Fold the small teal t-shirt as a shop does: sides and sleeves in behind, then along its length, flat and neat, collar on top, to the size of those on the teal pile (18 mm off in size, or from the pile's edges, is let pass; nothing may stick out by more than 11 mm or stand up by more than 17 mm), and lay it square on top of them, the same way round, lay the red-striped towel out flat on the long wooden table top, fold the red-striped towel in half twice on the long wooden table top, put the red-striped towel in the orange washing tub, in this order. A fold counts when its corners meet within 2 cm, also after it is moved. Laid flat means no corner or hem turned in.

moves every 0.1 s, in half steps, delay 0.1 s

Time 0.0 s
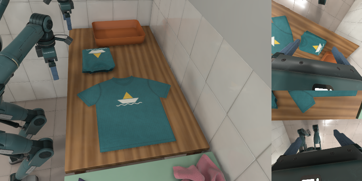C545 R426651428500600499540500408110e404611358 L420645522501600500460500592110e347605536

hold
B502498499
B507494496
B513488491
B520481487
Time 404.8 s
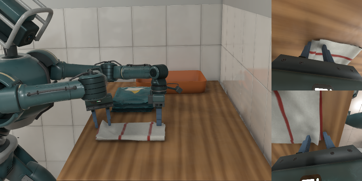C516 R462642615511599501402511486043e464578540 L522640616499599488493488401037e467597672

R497502499 L497504504496500502500
R497502499 L496502502496500502497
L496502502496500500500
L498502501
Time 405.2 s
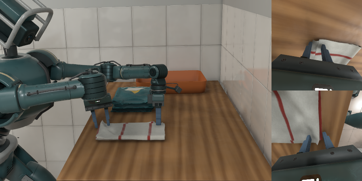C516 R462642615512599502402512486040e464578540 L521640616499599485493485401031e466597674

R497502499499500498500 L498504501498500501500
hold
R500502500500500500500
hold
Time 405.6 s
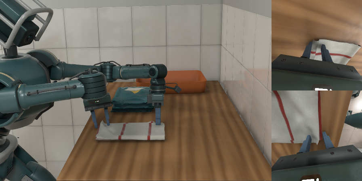C516 R462642615513599501402513487040e464578540 L521640616499599484493483402031e466598675

hold
R500498500
R500490500
R500484500
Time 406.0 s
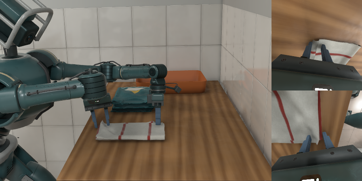C516 R462641615513599501402513487040e464578540 L521640616499599484493483402031e466598675

R500484500500502500505
R503484505499508503500
R504486512499516507508
R510488522500520509500
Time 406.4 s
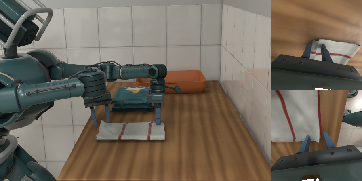C516 R462638616511599501401511490049e464576541 L521640616499599484493484402031e466598675

R511492528501522506503
R513494529501520506500
R510496527500514504500
R507498517499508503500
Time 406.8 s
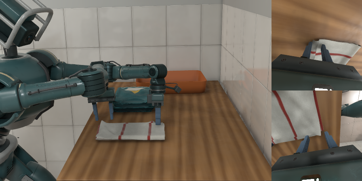C516 R464636621506600500400506505052e463577546 L521640616499599484493484402031e466598675

hold
hold
hold
L501502502503500501500
L501502502507500501500
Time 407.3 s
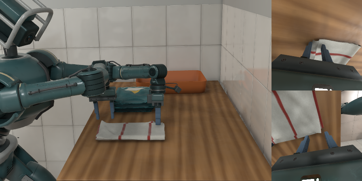C516 R465636623505600499400505507052e463577548 L521640616499599484493484402031e466598675

hold
hold
L501500502502500499496
L501502502
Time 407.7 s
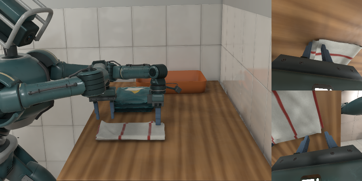C516 R465636623505600499400506507052e463577548 L521640617499599487493487401031e467597674

L500502504500500500493
L501502506
L502502508500500500497
L503502505
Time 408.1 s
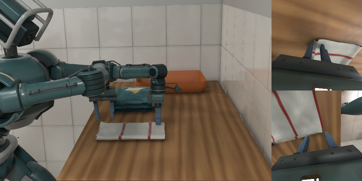C516 R465636623505600499400506507052e463577548 L521640617499599487493487401024e466597674

L503502505503500501497
L501502506
L501502506502500499497
L502502508
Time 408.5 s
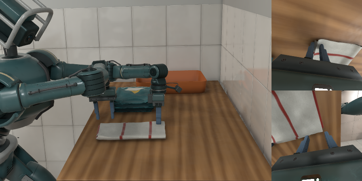C516 R465636623505600499400506507052e463577548 L522640618499599488493488401019e466597674

hold
hold
hold
hold
R496504502501500506496 L501502502500500500496
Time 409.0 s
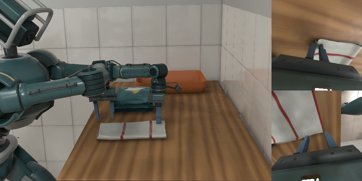C516 R465636623505600499400506507052e463577548 L522640619499599488493488401016e466597675

R494508501502500512500 L501502502500500500492
R496512500 L502502504500500500493
R497512499
R500510500 L501502502501500502495
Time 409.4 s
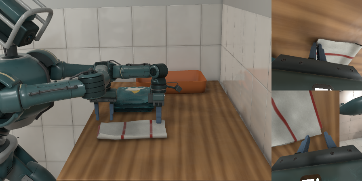C516 R464638623500600500400500507048e463579548 L522640620499599488492488401005e466597675

R500508500
hold
R500502500
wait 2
R498502501500500500496
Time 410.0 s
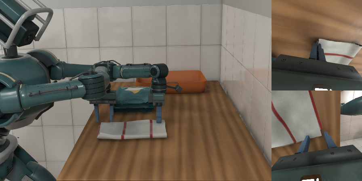C516 R464639623500600500400500507048e463580548 L522640620499599488492488401003e466597675

R496504502
R496506502500500500493
R496504502
R498504501
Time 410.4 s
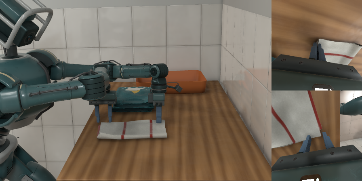C516 R463640623500600500400500507040e463580548 L522640620499599488492488401003e466597675

hold
R500504500
R500504500
R500504500
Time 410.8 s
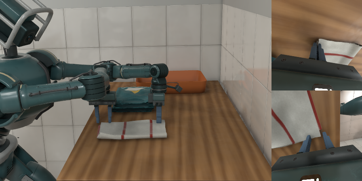C516 R463641623500600500400500507040e463581548 L522640620499599488492488401003e466597675

R500504500
R502504499500500500495
R504504500
R506502499500502500494
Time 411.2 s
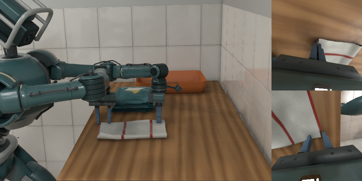C516 R463642623500600500400500507035e463581548 L522640620499599488492488401003e466597675

R506502499
R506502499500500500495
R507504501
R507504501500500500495
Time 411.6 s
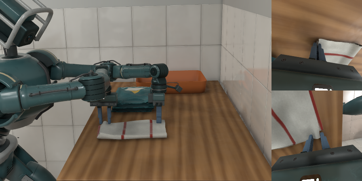C516 R464642623500600500400500508025e463581548 L522640620499599488492488401003e466597675

R506504499
R504504500500500500496
R506504499
R504504500501500502496
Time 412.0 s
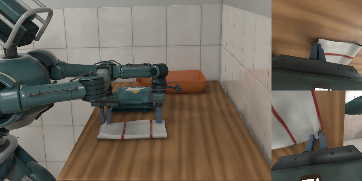C516 R465642623500600500400500508016e463581548 L522640620499599488492488401003e466597675

R506504499
R504504500498500501494
R506504499498500501494 L500502500
hold
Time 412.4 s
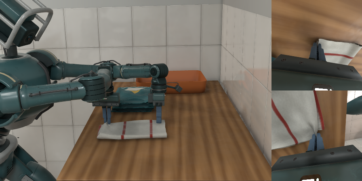C516 R467642623500600500400500508004e463581548 L522640620499599488492488401003e466597675

R502502499
hold
R502504499
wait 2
R500498500504500498500 L500498500
R499494498506500499500 L499494498
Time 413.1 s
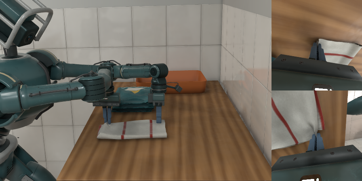C516 R467642623500600500400500508004e463582548 L522640620499599488492488401003e466597675

R500488496508500498500 L500488496
R502482495509500500500 L501482493
R501476493513500500500 L500478491
R499476489517500498500 L501476488
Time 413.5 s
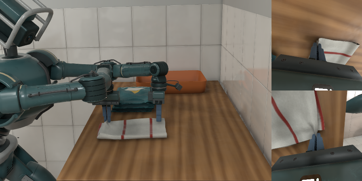C516 R467639622500600506400500508004e464581544 L522637619499599488492488401003e467596674

R498474483520500499500 L499476482
R498472479520500499500 L499474478
R498474476520500499500 L499472473
R498476476518498499500 L499474473
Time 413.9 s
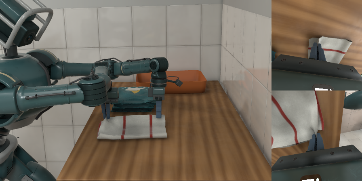C516 R466633618502598520400501508004e465580533 L522632615499599488492488401003e468594672

R498478476516498500500 L498478476
R498482479512500501500 L498482479
R500490487 L500488487
L500496496
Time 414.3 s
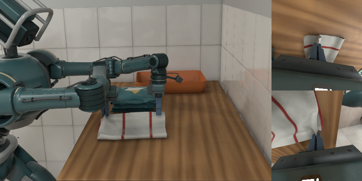C516 R466629613503595531400500507004e465581522 L521628610499599488492488401003e470591668

R500500500500500500500
hold
hold
hold
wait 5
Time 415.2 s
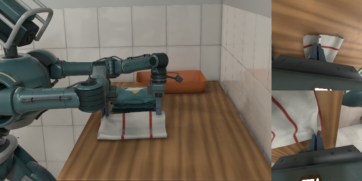C516 R466629613503595531400500508004e465581521 L521627610498599488492488401003e470591667

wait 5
R500512513493500499500 L500512513
R502524524485500501500 L502524524
R502528529480500501500 L503530530
R502524524480500501500 L503526526
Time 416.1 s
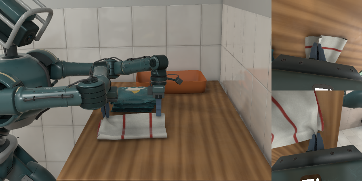C516 R466632616502597524400500507004e465581527 L522631613498599488493488401003e469593669

R500522521480500501500 L500522521501500497500
R501522518482500501500 L501520518
R500520513485500501500 L501518515
R501516511488500502500 L501516511
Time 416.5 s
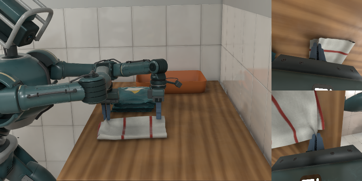C516 R467637621501599510400500507004e465580539 L522635617500599489492489401003e467595673

R500514509489500501500 L500514509
R499514507491500500500 L500512509
R500514504493500499500 L501510506
R500510504494500501509 L500510504
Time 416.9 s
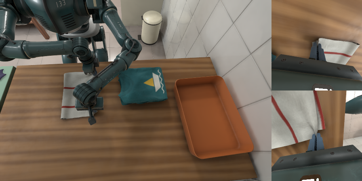C566 R447665353503600500493500600004e371605344 L453663298489599499401489493003e499621361

R503506503
hold
hold
hold
